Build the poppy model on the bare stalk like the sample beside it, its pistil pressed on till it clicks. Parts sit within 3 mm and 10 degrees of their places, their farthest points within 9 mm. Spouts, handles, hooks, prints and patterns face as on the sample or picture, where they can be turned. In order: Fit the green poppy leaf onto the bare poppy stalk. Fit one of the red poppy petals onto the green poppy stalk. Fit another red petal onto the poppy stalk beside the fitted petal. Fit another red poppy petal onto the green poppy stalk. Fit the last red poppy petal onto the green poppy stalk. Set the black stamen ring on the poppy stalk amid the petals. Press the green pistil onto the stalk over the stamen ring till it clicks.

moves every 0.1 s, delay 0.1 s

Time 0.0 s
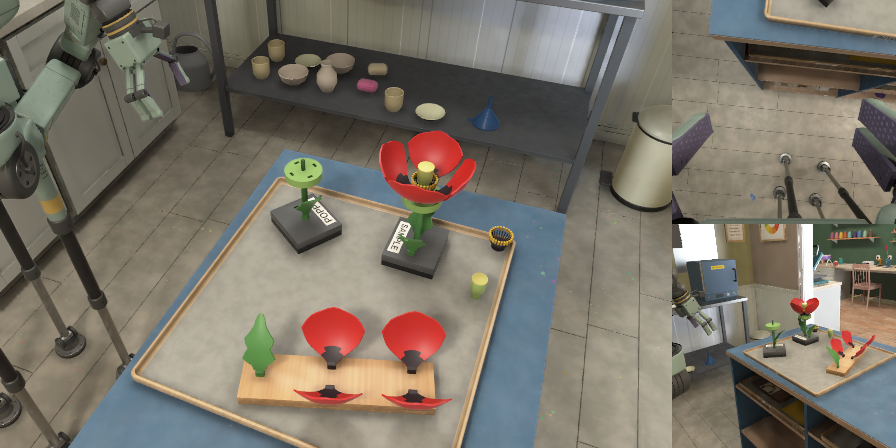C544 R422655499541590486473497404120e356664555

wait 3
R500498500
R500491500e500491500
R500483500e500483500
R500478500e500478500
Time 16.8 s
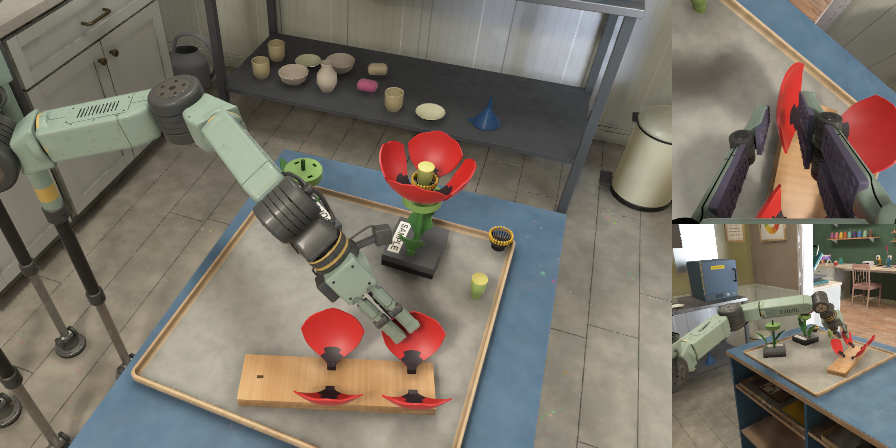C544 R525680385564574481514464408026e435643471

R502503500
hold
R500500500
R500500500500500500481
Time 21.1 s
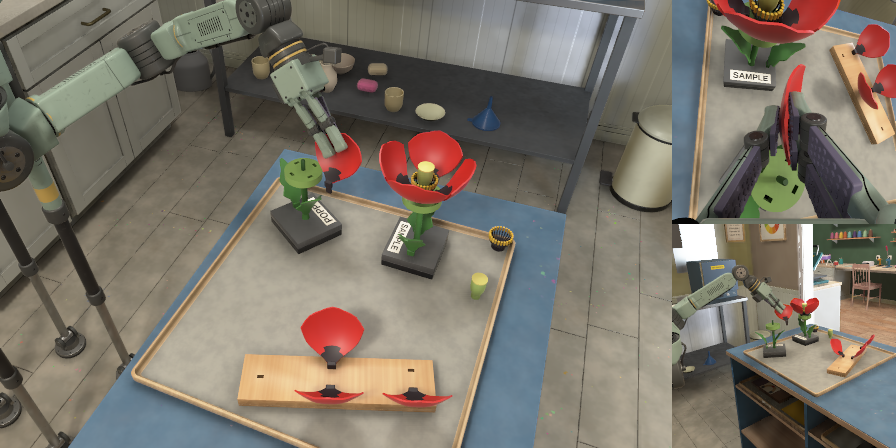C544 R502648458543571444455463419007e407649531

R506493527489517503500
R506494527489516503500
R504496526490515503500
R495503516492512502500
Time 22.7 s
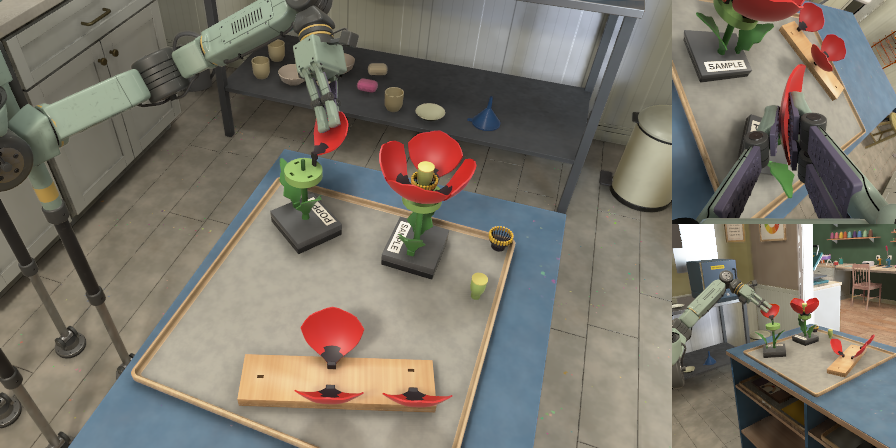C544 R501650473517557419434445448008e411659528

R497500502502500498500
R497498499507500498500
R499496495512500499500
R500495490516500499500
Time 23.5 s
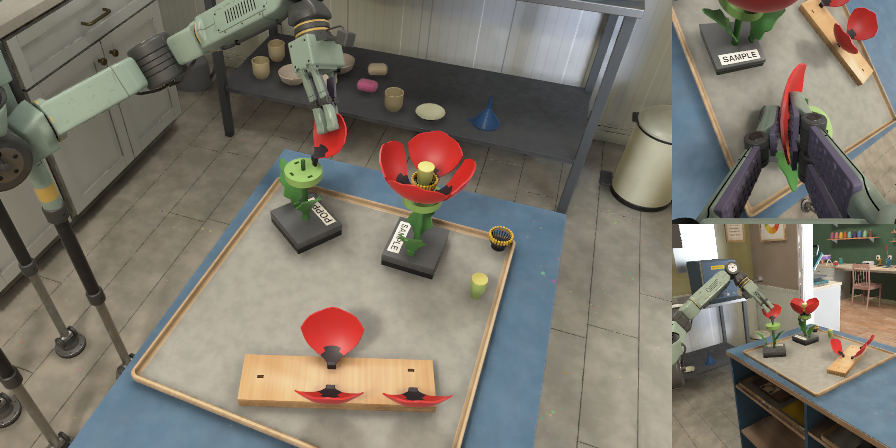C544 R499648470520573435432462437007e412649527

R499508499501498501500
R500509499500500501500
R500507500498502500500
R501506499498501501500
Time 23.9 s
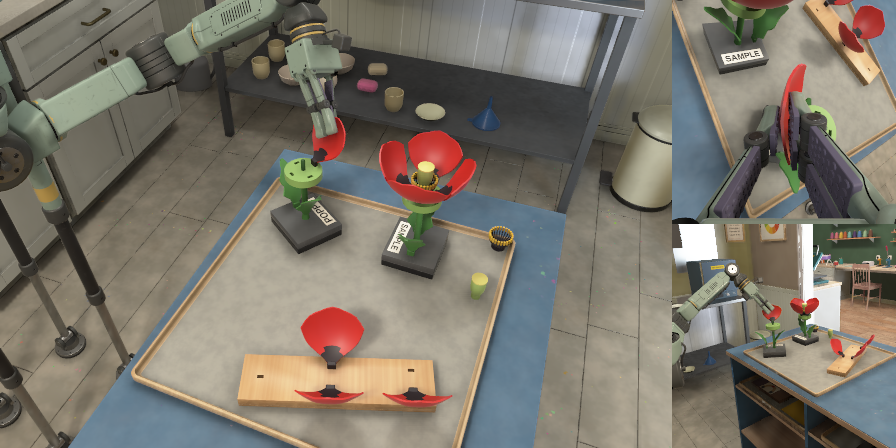C544 R499650470522573435432464436008e410651529

R501506499500500502500
hold
R500505498501500501500
hold
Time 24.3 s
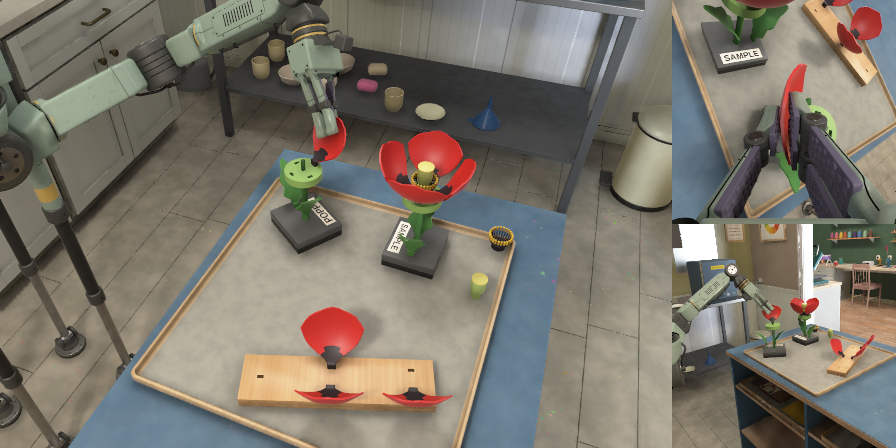C544 R499650470521573435433462436008e411651528

hold
R500502499500500500518
R500500500
hold
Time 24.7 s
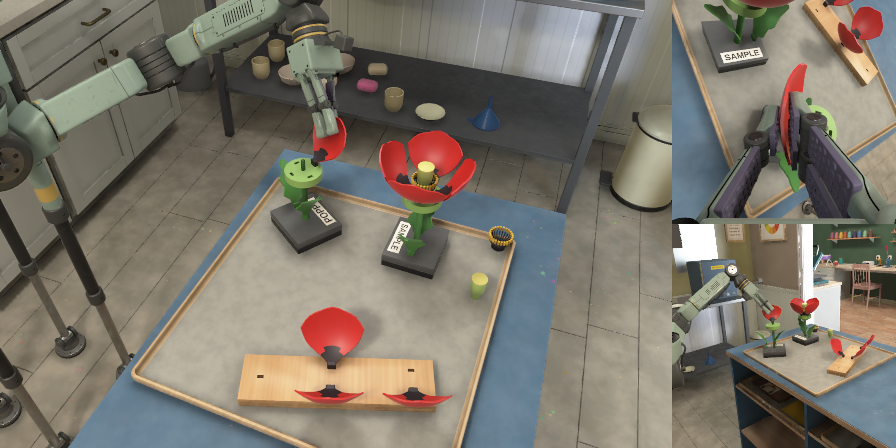C544 R499650470521573435433462436008e411651528

hold
hold
hold
R497485510
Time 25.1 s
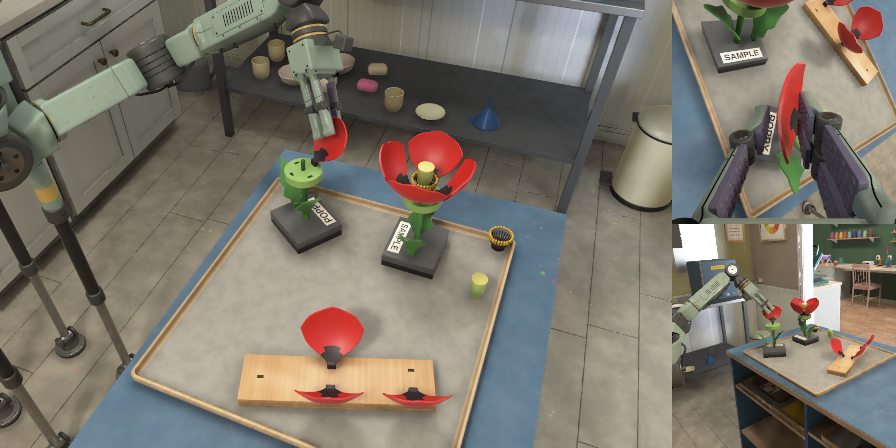C544 R499650470521573435433462436026e411651528

R494471518501499499500
R496466511506496497500
R501472494511493494500
R507483480514491492500
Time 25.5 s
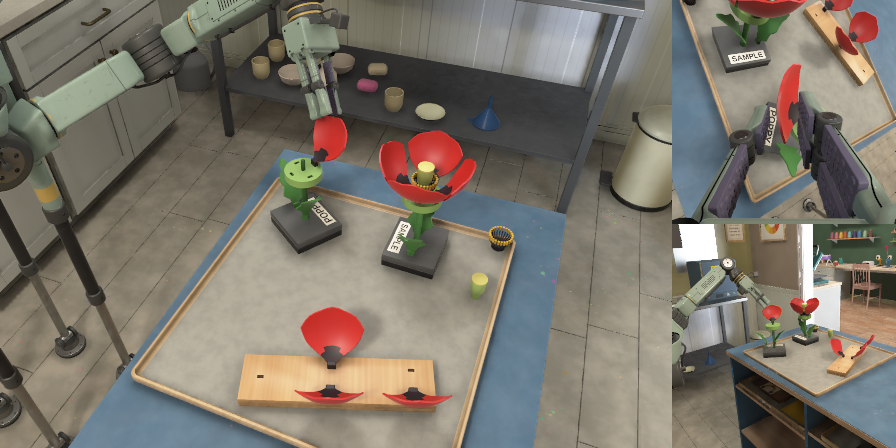C544 R498640474526575440434468432026e409642528

R509491475515490491500
R510496473515489491500
R510497471515489491500
R511499469513490491500
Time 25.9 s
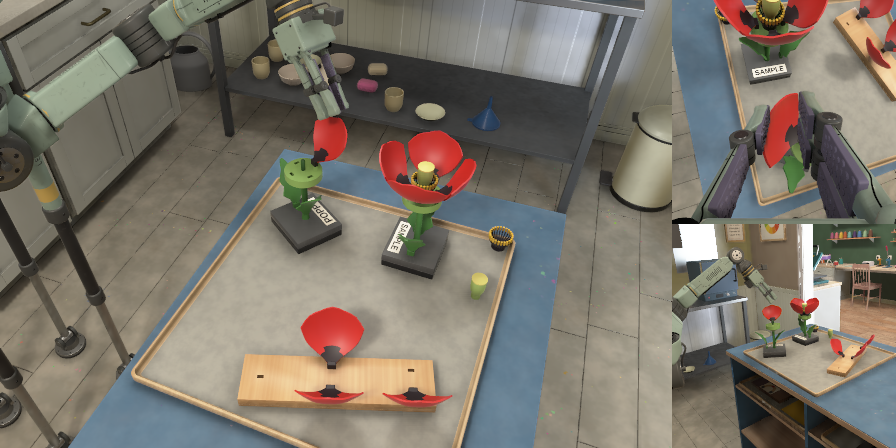C544 R501636465541582459441488420026e408634526

R512499465511492491500
R514500457507496495500
R516500449503500498500
R517504443502501500500
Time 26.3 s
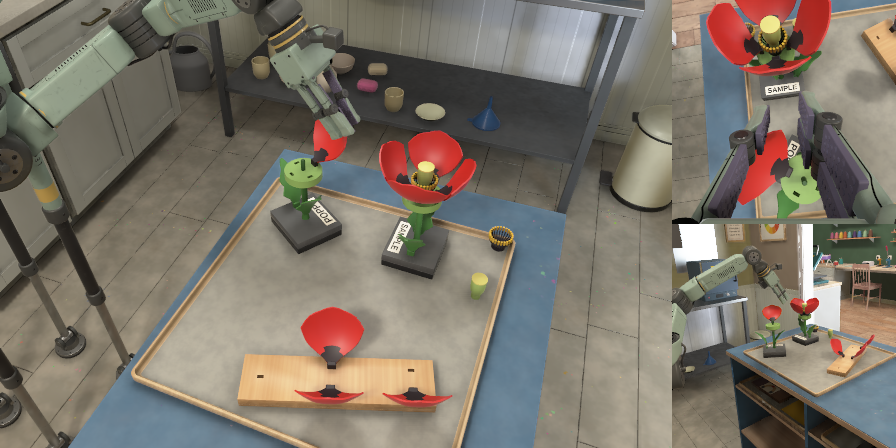C544 R507636448553582477450508414026e414625513

R516511445503501500500e526500458
R515522449505500500500e528512459
R514535455507499500500e525516462
R512545462509497498500e518514469
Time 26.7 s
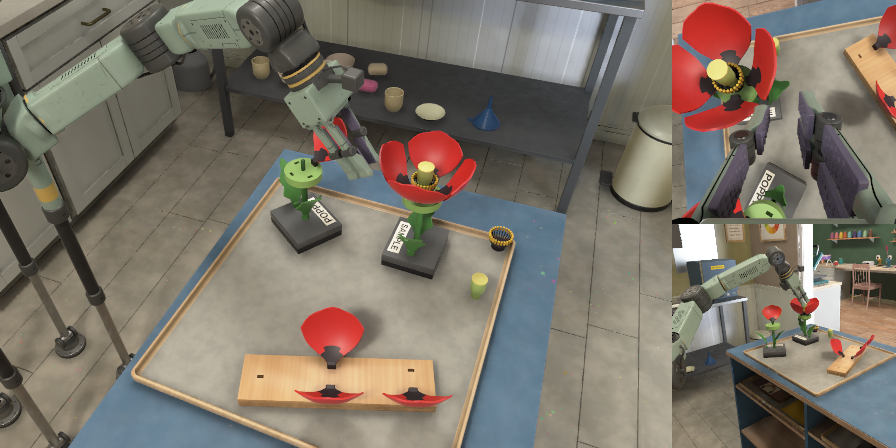C544 R513640428552583480449512415026e423626500

R510547469510495495500
R508544476510494494500
R506538482510494495500
R503523490507496498500
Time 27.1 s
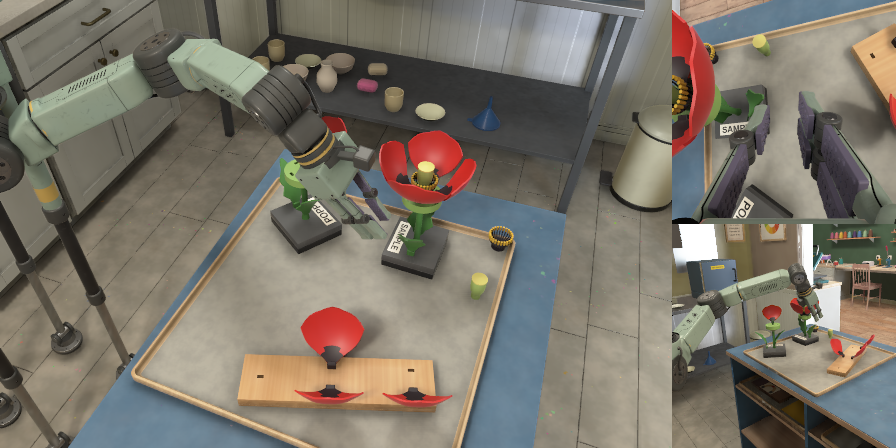C544 R517658415557582495456525414026e429630488

R501508497
R500500501
hold
hold
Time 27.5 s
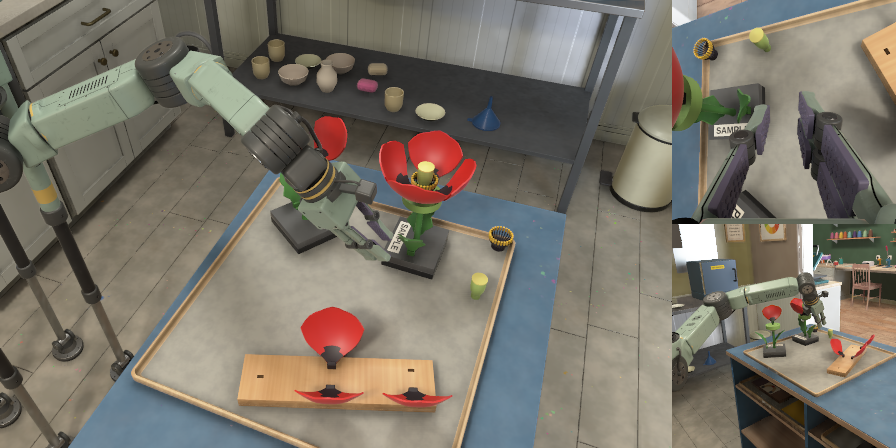C544 R518664412559581502459532414026e430631483

B500497501
B501492502
B502487503
B503481504
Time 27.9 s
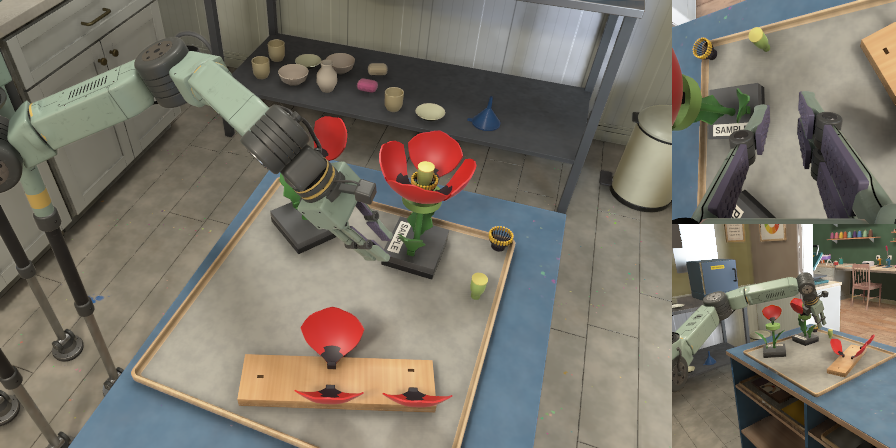C544 R518664412559581502459531414026e430631483

B504476506
B504471507
B505467508
B505464509
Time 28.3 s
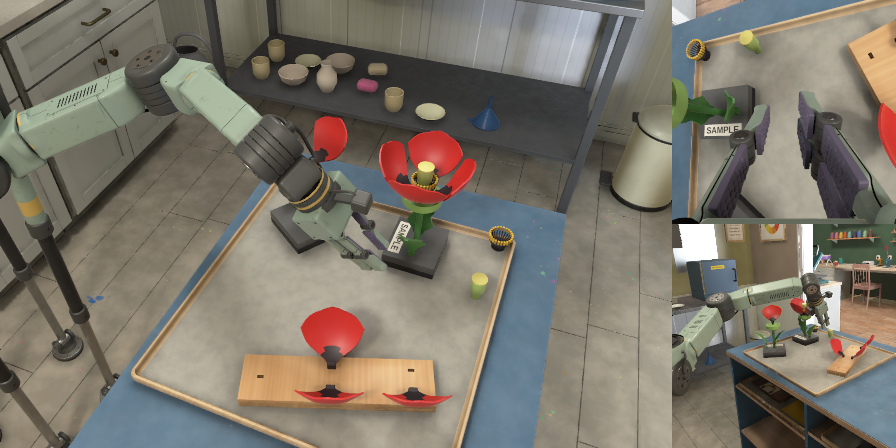C544 R516664406559581503461531414026e427631476

B506461510
B507458510
B507456511
B507455511
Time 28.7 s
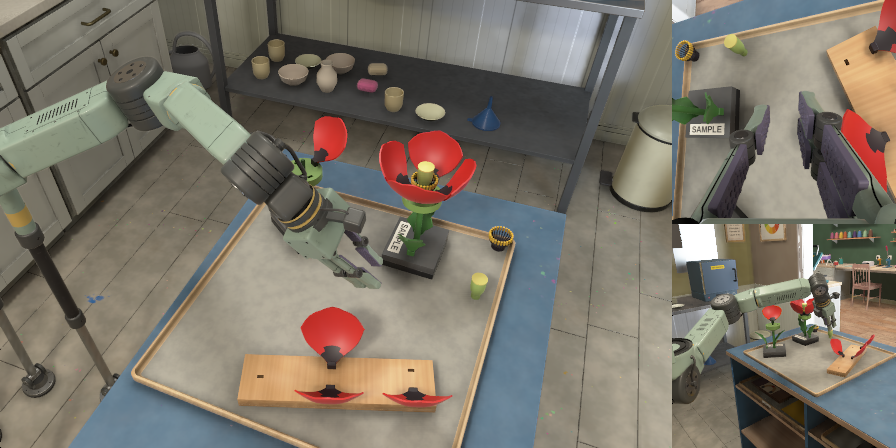C544 R512664396559581504463531412026e421631461

B507455511
B507456510
B506457511
B506460510
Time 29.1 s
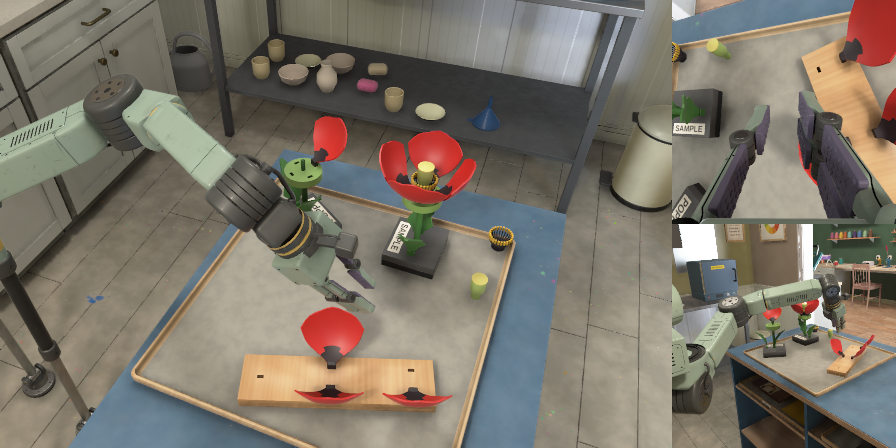C544 R509664384558581506466531411026e416631447

B506462510
B505465509
B504470507
B504475506
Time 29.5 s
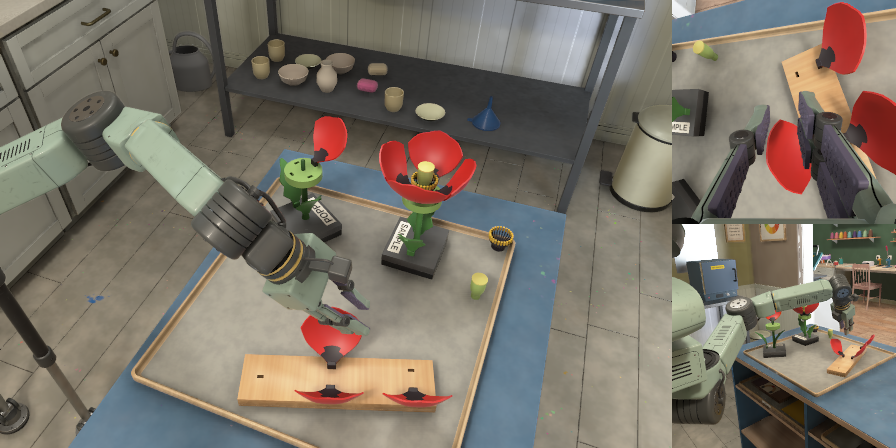C544 R507664375558581508469532410026e412631436

B503479505
B503484504
B501490502
hold
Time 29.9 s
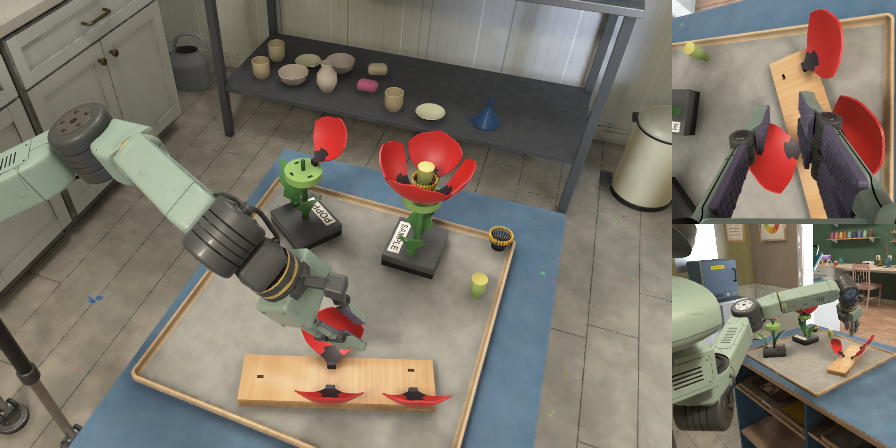C544 R506664370558581509470532410026e410631431

hold
hold
hold
hold
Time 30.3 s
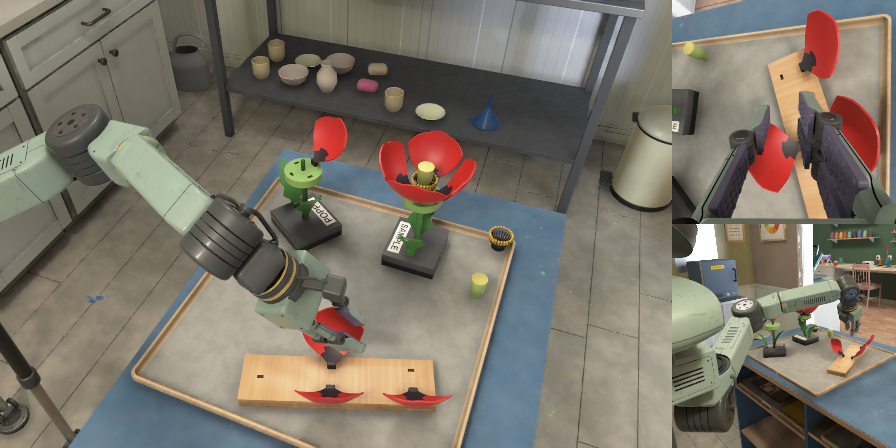C544 R506664371558581509470531410026e410631431

R508503479497503498500
R516507459495505496500
R519511452500502497500
R517511461506496499500
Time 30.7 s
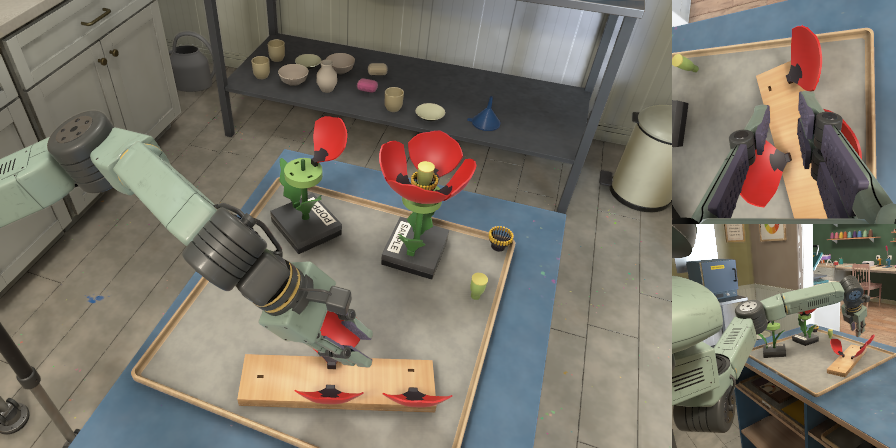C544 R510666360561579503467529410026e414634422

R518513475510493499500
R518517489510493499500
R512514499506496499500
hold
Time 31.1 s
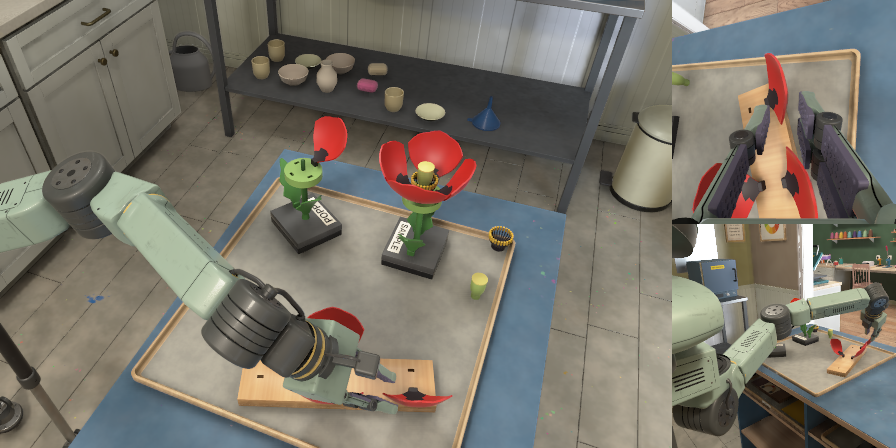C544 R516671351560578517474539412026e416636405

hold
R500499500500500500500
hold
hold
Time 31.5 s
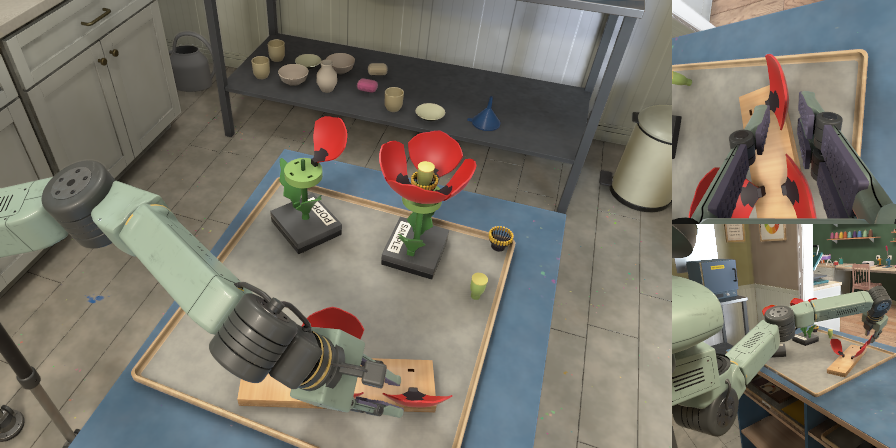C544 R517673352560577519475541412026e417636403

R509512503
R517522506500499500500
R521528507
R518523505
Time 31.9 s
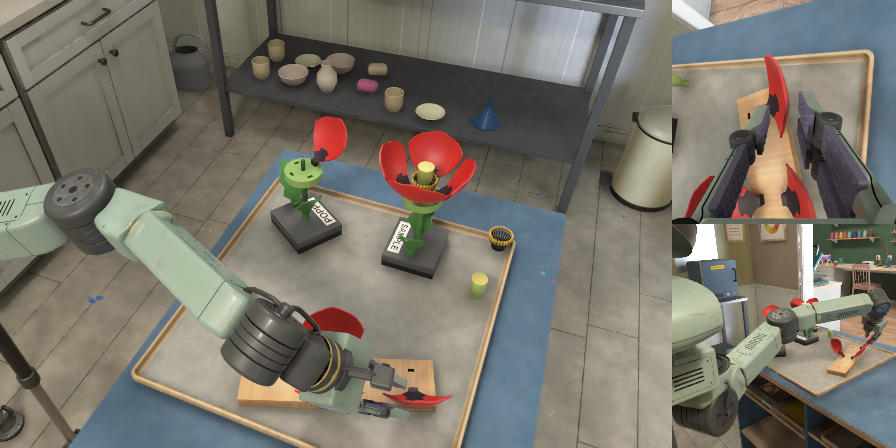C544 R522678353560578520476541412026e418641400

R512515504
R506508502
hold
hold
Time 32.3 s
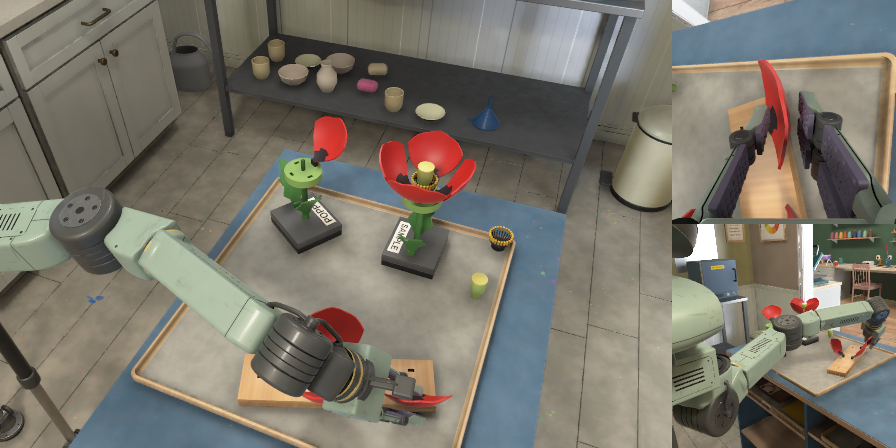C544 R526684354560578519476541412026e418644398

R500500500500500500481
hold
hold
hold
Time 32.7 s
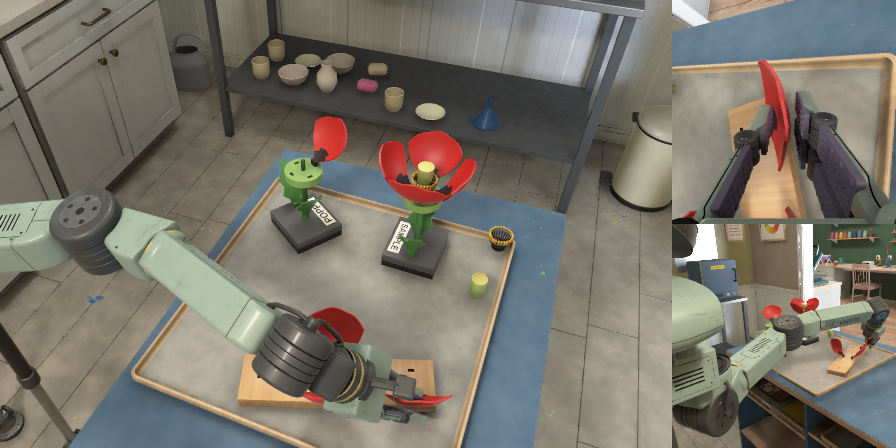C544 R526684354560578519476541412012e418644398

hold
hold
hold
hold
R500498500500499500500
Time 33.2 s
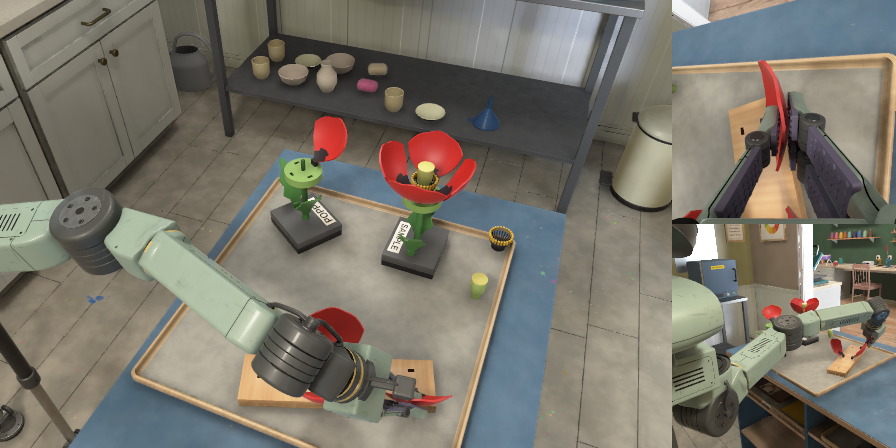C544 R526684354560577520476541412006e418644398

R500496500
R500494500500501500500
R500492500500503501500
R500488500
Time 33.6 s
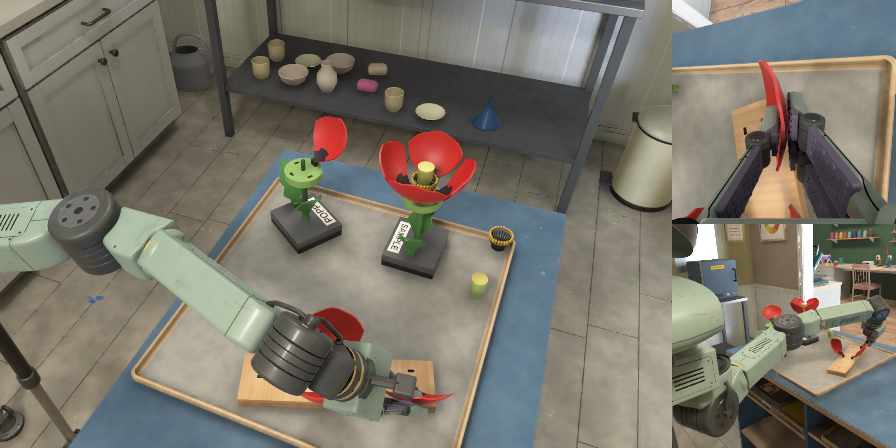C544 R526682354560577519475541412006e418643397

R500485500500499500500
R500488500
hold
hold
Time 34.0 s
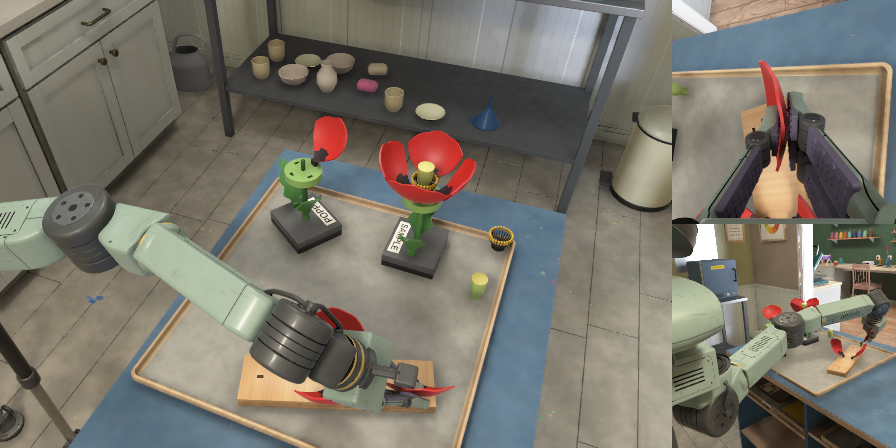C544 R526678355560578520475541412006e418641396

hold
R496486508498500499500
R493473519495501498500
R488469536491501498500
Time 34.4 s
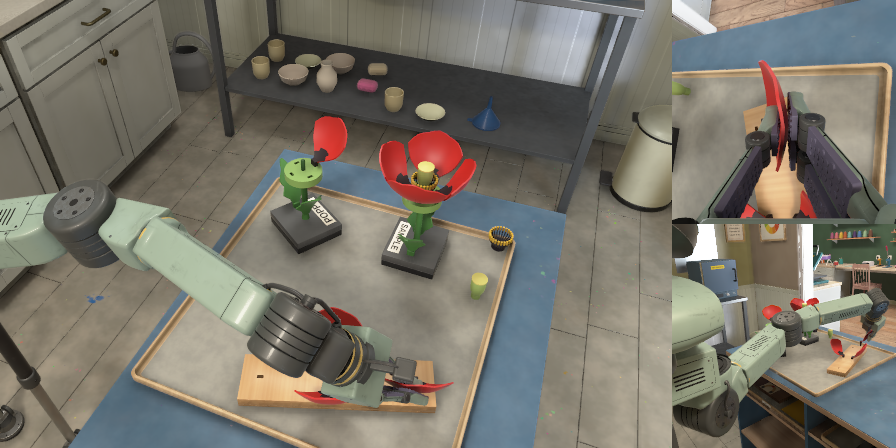C544 R525674356561577518476540412006e418640398

R483476546490500498500
R481480553493497498500
R481481552497494499500
R480481553500491499500
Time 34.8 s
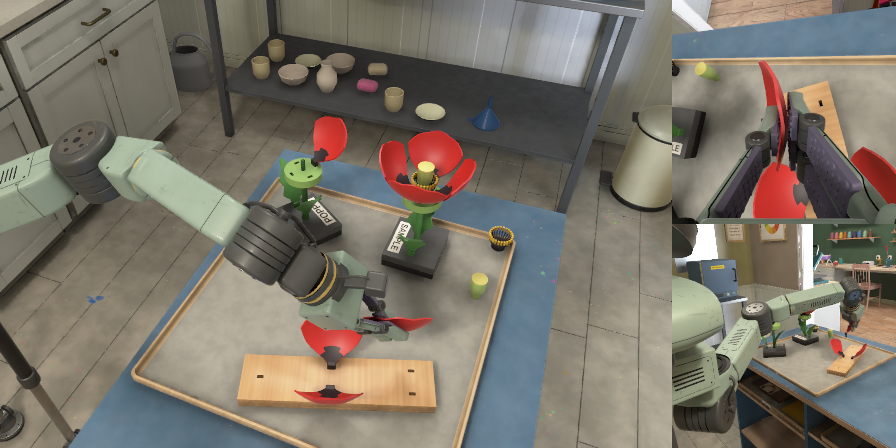C544 R518663378563577512480531407006e411632428

R480482553500490500500
R480482554501490500500
R481482555501490500500e482496532
R480481555501490499500e483502532
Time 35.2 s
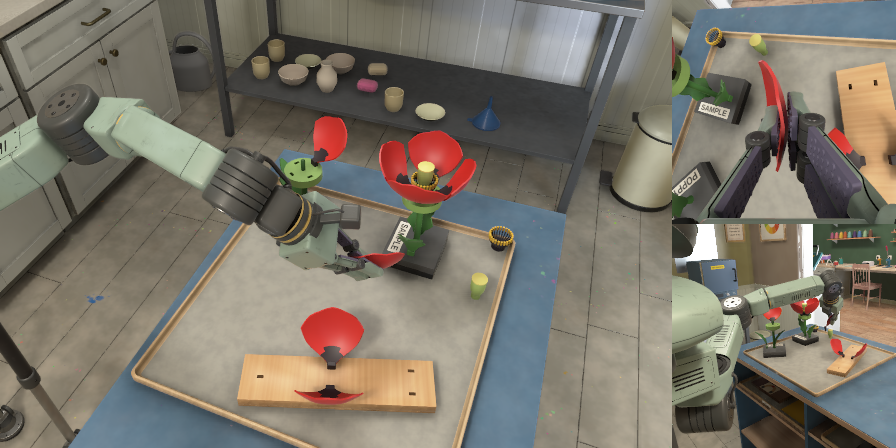C544 R511657397562576520491532406006e405628439

R481483553501489499500e483500527
R483485546505487500500e489495514
R486487538510485501500e497497502
R487490534513483501500e501495495
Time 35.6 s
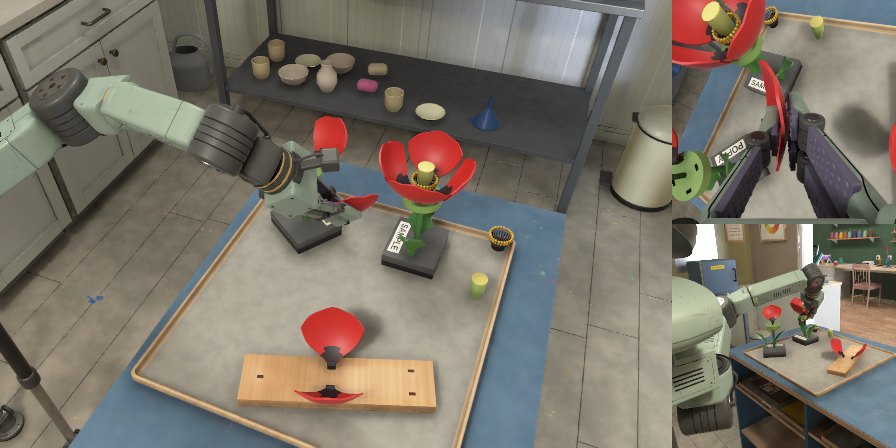C544 R503650417559574533507536407006e399628450

R487493533513483501500
R486495532513484501500
R485499532513484501500
R485505529511487501500
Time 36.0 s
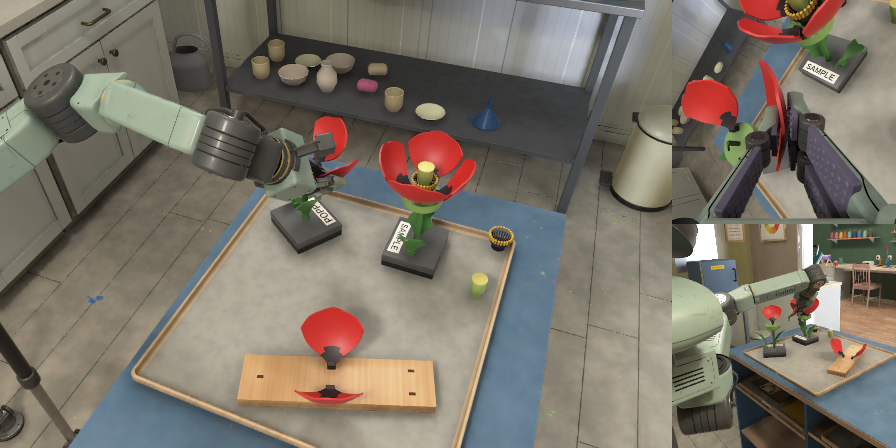C544 R498647431547566558527552419006e398625449

R486509525508490501500
R490507517
hold
hold
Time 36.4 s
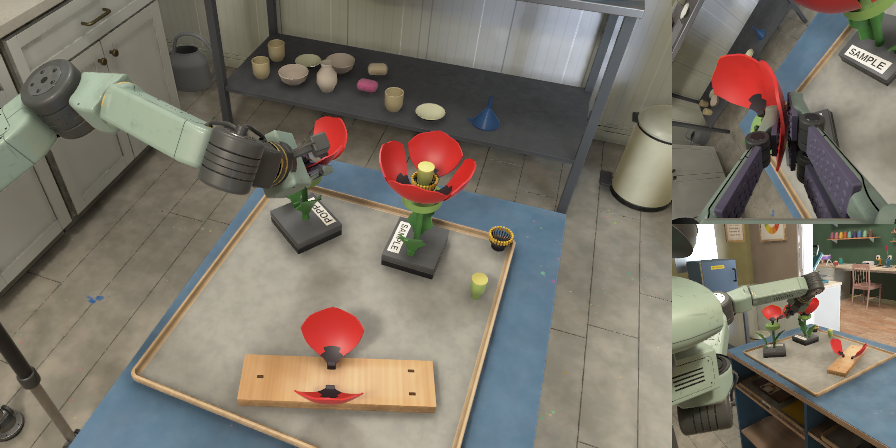C544 R493650440540560569536559428006e397624450

R500500499500499500500
hold
hold
R500504500500502499500
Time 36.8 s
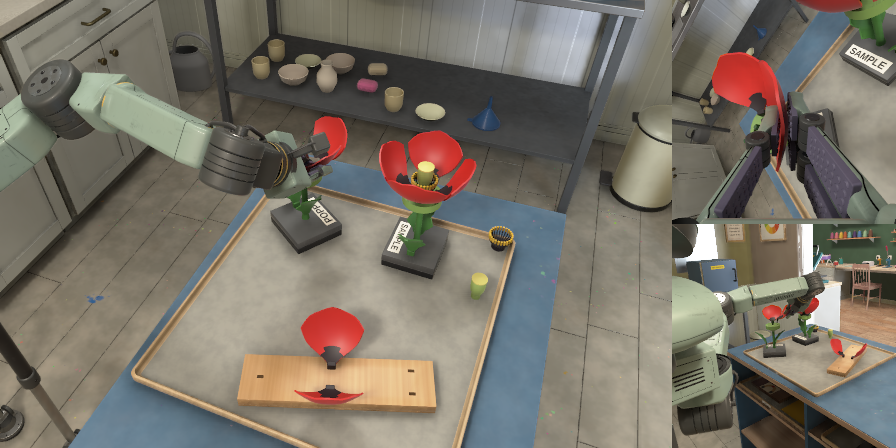C544 R493650439539560569536559428006e397624450

R499507499500503498500
R499507500
R500504500499501500500
R502502498
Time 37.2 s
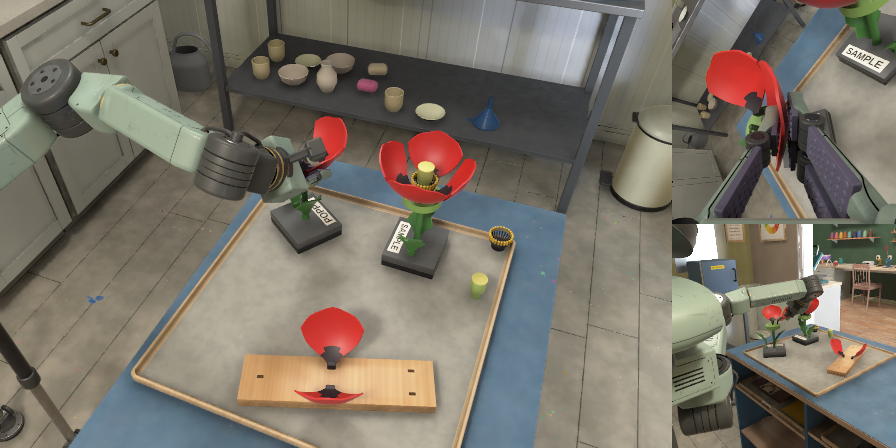C544 R493652439542560568535559427006e396625452

R503502496
R500502496499500499500
R496500498498500499500
R497498501493501501500
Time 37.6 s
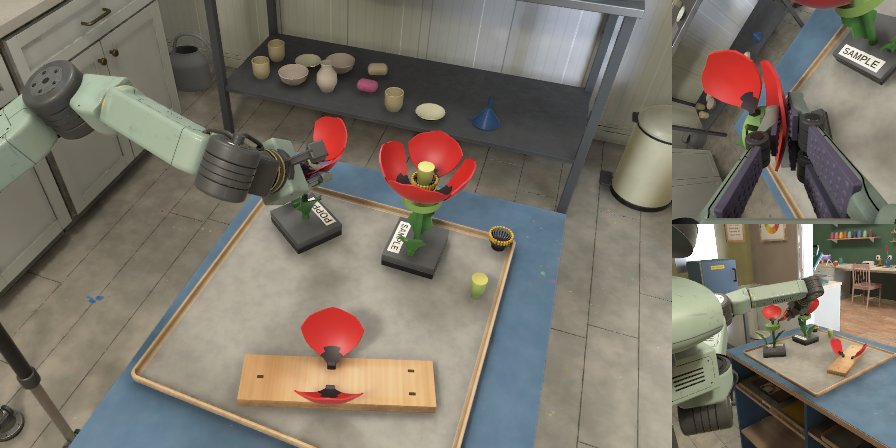C544 R493652438542560568536557426006e396625452

R501497504488500504500
R504496508484500505500
R504497509484500503500
R501500508489499500500
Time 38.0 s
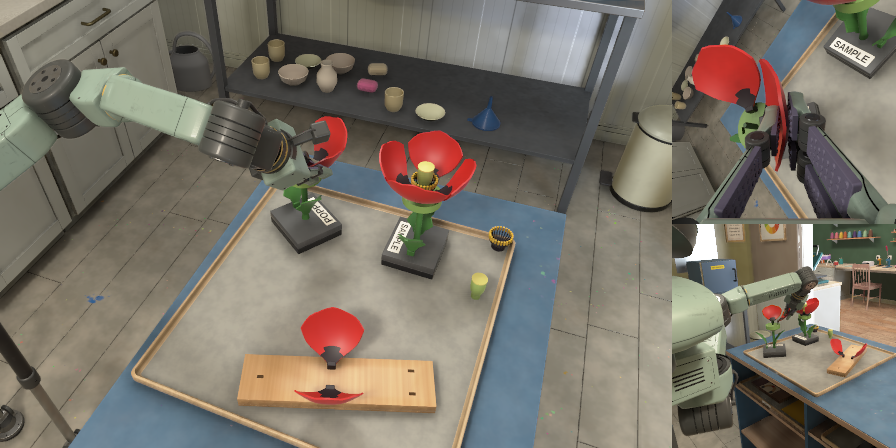C544 R494651441539575554533544416006e395626454

R499505505494499497500
R499508503498501499500
R500508502499502502500
R500507501501501501500
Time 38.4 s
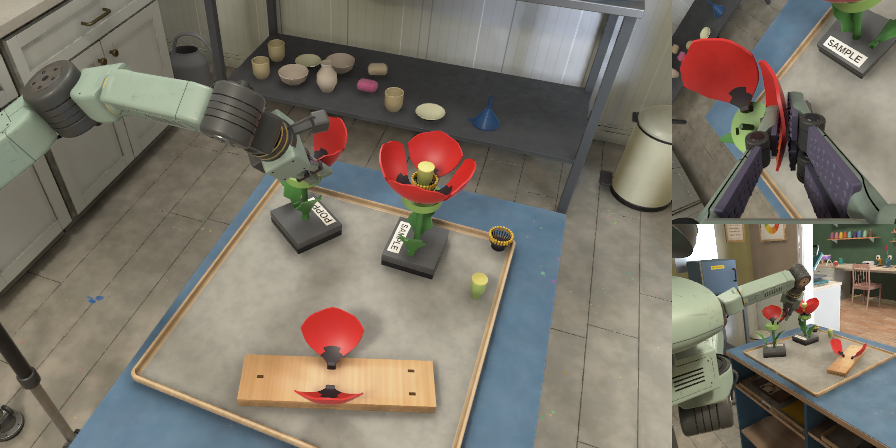C544 R493652442540577550532539414006e394628456

R500507501502498499500
R500506502502499500500
R501505502501500502500
R501504502500501502500
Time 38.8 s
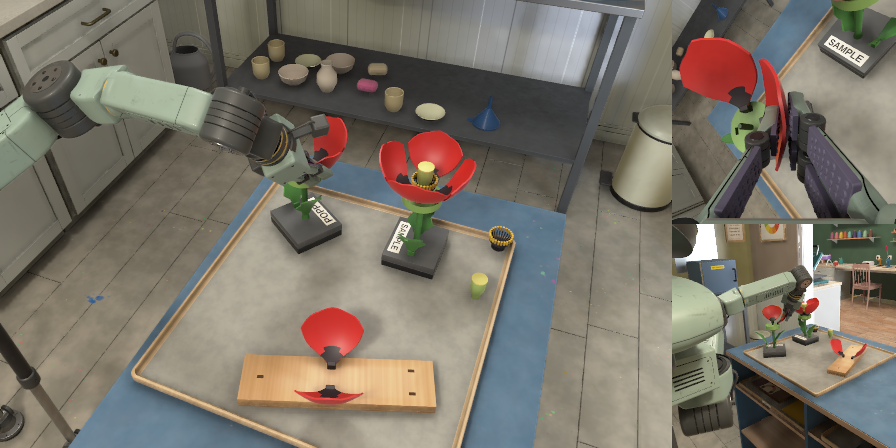C544 R493653442540575552533542415006e394628456

hold
R500504502499500501500
hold
R500503501499500500520
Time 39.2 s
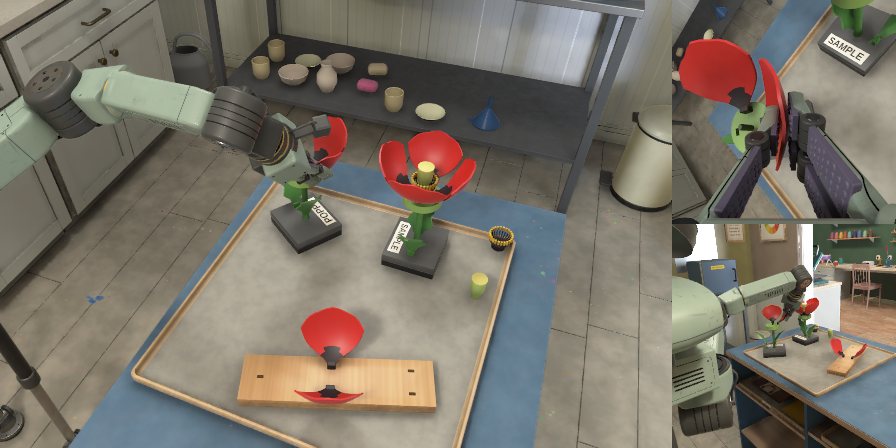C544 R493653442539576552532542415006e395628456

R500502500500500500500
R500500500
R500498499
hold
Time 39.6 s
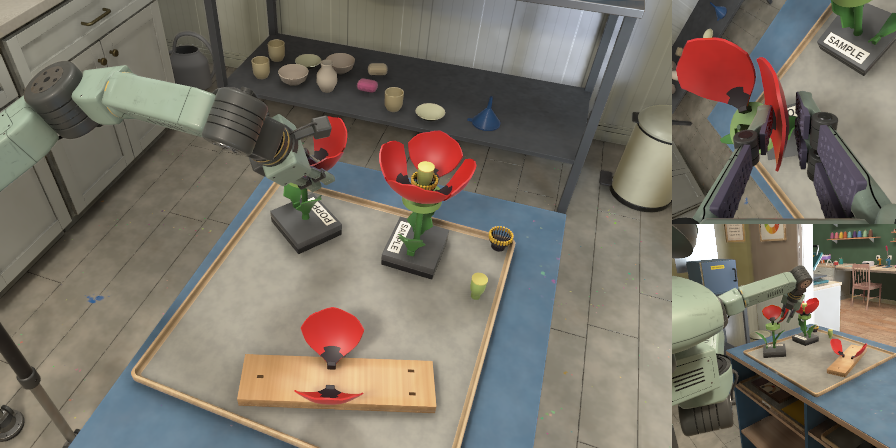C544 R493653442539576552532542415026e395628456

R500499500
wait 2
R495486492
R490472484
R486463474499502499500
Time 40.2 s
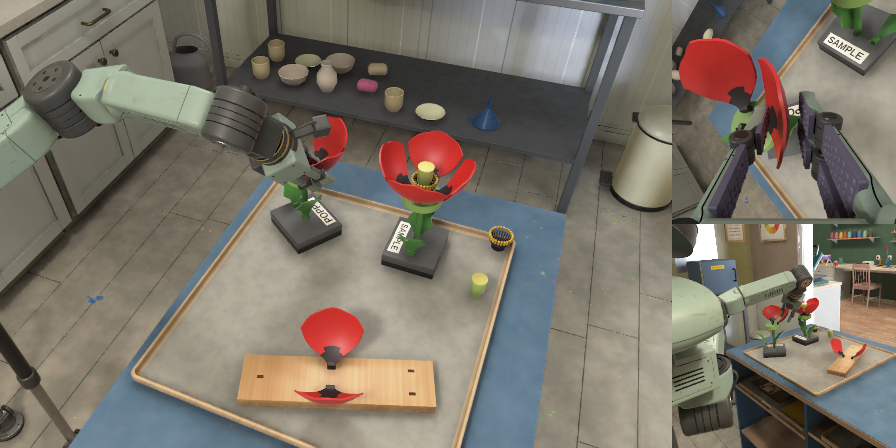C544 R493652441539576552532542415026e394627455

R486466469497505498500
R490476465494509496500
R494488464491512495500e497504507
R497501464489514496500
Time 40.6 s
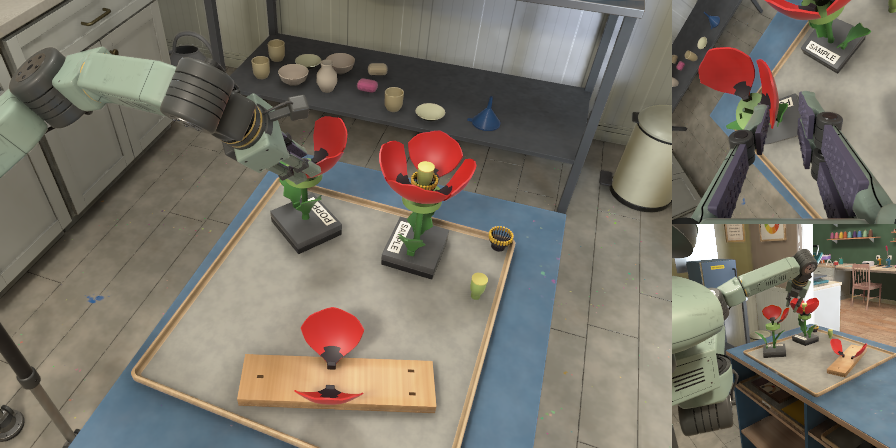C544 R488638429545577546527537411026e392620453

R500510462489514496500
R501516457492513497500
R501519452496510498500
R501521449498509500500
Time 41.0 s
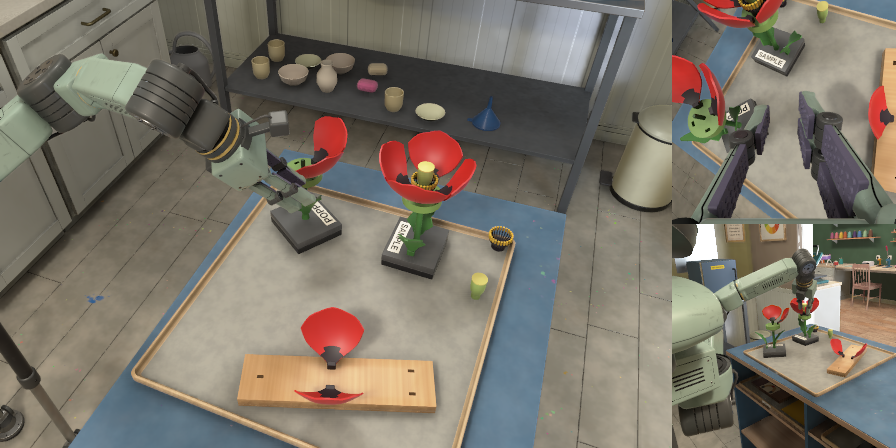C544 R487641413556579525511523403026e393626457

R501521448499508500500
R501520449499508500500
R501520449499508500500
R501520450499508501500
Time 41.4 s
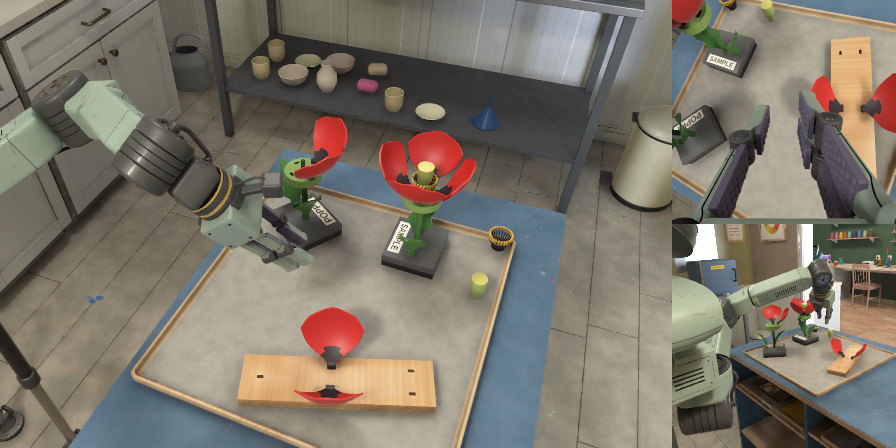C544 R487650389559579516498521402026e401630448

R501521448499508501500
R501521448502506501500
R501521450506503502500
R501521451511499502500
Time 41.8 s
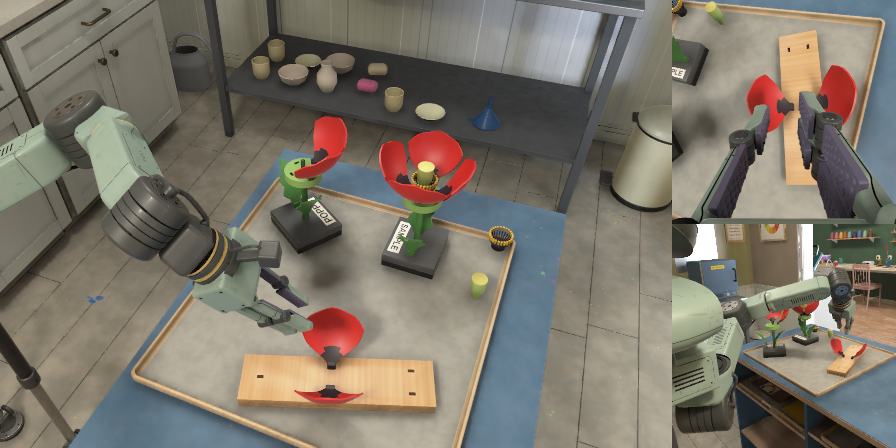C544 R487658370560580511489522403026e407632439

R503523454514496503500
R507525467513495502500
R510525480510496502500
R508517493506498501500
